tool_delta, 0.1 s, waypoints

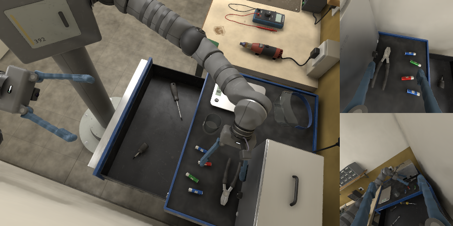R -196 438 217, 96 17 -22, -27 39 -88, 124. L 196 737 140, -18 85 -50, -94 -1 33, 124. Camera 1707, 2 90 43, 100 -2 0

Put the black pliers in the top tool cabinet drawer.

R500500500 L493490521500500500500
